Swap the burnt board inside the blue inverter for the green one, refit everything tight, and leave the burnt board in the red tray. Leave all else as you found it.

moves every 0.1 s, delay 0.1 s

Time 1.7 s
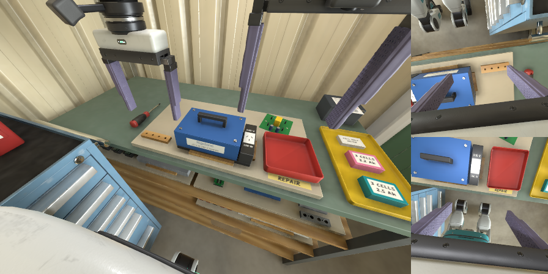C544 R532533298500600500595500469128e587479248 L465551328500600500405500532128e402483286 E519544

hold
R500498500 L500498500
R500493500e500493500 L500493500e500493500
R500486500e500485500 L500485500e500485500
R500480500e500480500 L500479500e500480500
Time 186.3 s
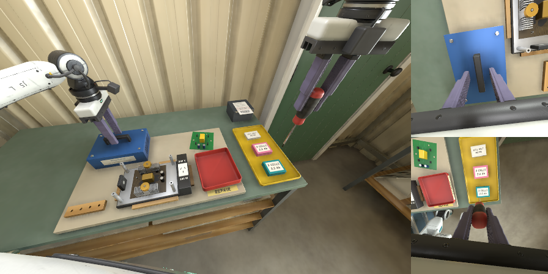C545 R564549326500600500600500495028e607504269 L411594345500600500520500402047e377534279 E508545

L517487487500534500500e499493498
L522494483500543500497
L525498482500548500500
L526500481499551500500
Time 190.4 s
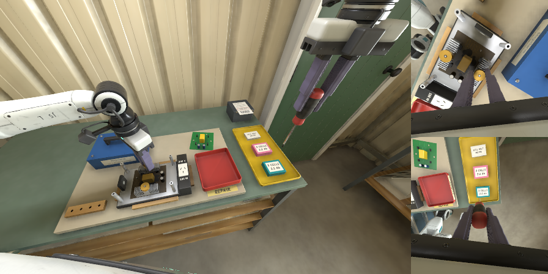C545 R564549326500600500600500495028e607504269 L447605319500600500421500561026e381538284 E508545

L500498500500450500500e501497501
L500498500500442500500
L500498500500442500500
L500498500500442500500
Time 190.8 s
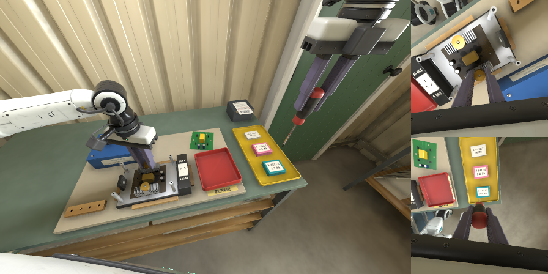C545 R564549326500600500600500495028e607504269 L447605319500600500400500495026e381537284 E508545

L500498500500442500500
L500498500500442500500e501497501
L500498500500442500500
L500498500500442500500
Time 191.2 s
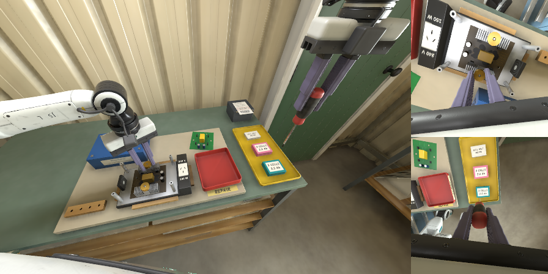C545 R564549326500600500600500495028e607504269 L447605319500600500432500427026e381538284 E508545

L500498500500442500500
L500498500500441500500
L500498500500441500500e499496500
L500498500500442500500
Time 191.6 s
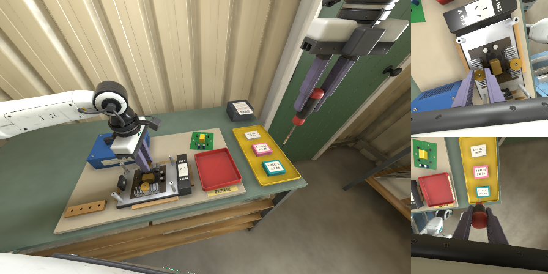C545 R564549326500600500600500495028e607504269 L447605319500600500515500401026e381538284 E508545

L500498500500442500500
L500498500500442500500
L500498500500442500500
L500498500500441500500
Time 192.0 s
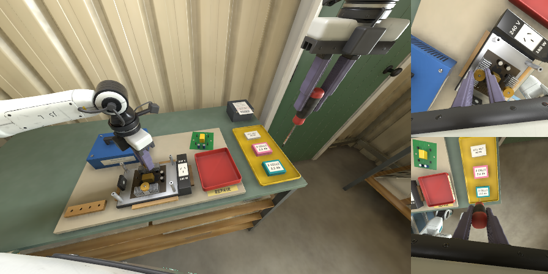C545 R564549326500600500600500495028e607504269 L447605319499600500586500449026e381538284 E508545

L500498500500441500500e498497499
L500498500500442500500
L500498500500442500500
L500498500500442500500
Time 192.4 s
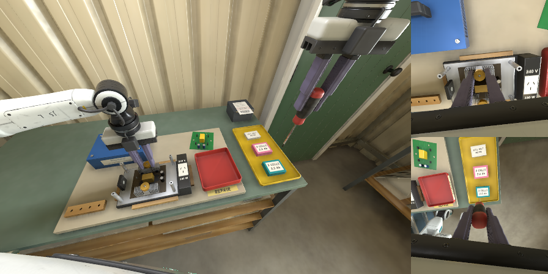C545 R564549326500600500600500495028e607504269 L447605319500600500594500535026e381537284 E508545

L500498500500442500500
L500498500500442500500
L500498500500445500511e500497500
L500498500500466500500
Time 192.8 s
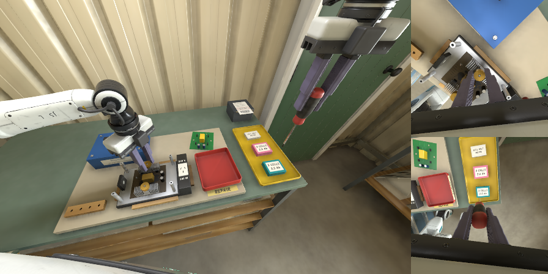C545 R564549326500600500600500495028e607504269 L447605319500600500531500595026e381538284 E508545

L500498500500489500500
hold
L500498500500500500500
hold
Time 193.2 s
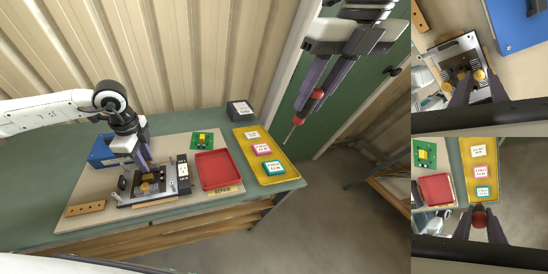C545 R564549326500600500600500495028e607504269 L447604320500600500502500600037e381538284 E508545

L500501499500504500500
L500501499500525500500
L500501499500547500500
L500500500500556500500
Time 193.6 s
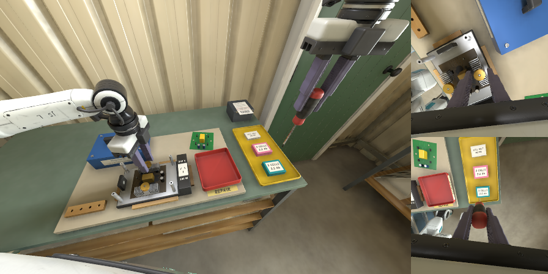C545 R564549326500600500600500495028e607504269 L447605319500600500518500598037e381538284 E508545

L500500500500558500500
L500500500500559500500e501497501
L500500500500558500500
L500500500501558500500
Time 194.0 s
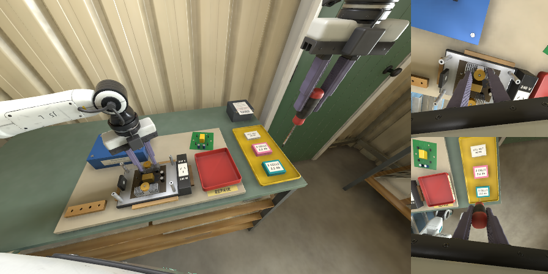C545 R564549326500600500600500495028e607504269 L447605319500600499592500539037e381538284 E508545

L500500500500558500500
L500500500500558500500
L500500500500558500500e498496499
L500500500500559500500
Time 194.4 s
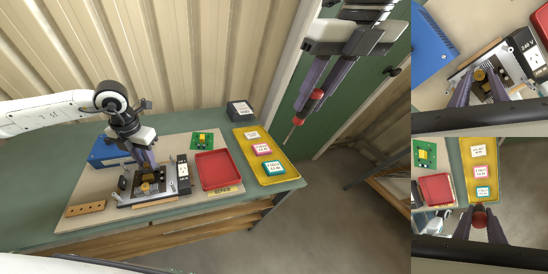C545 R564549326500600500600500495028e607504269 L447605319500600500593500463037e381538284 E508545

L500499500500559500500
L500500500500558500500
L499500500500558500500
L500500500500558500500
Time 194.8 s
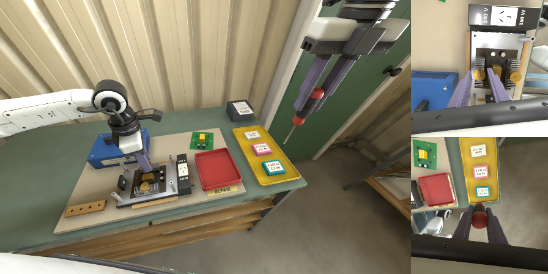C545 R564549326500600500600500495028e607504269 L447605319500600500519501402037e381538284 E508545

L500500500500558500500
L500500500500558500500e500497500
L500500500500558500500
L500500500500558500500
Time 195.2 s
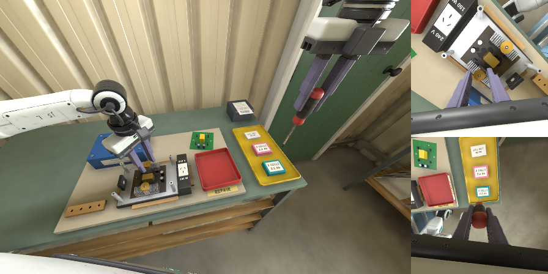C545 R564549326500600500600500495028e607504269 L447605319500600501444501417037e381538284 E508545

L500500500500558500500
L500500500500558500500
L500500500500558501500e500497501
L500500500500558501500
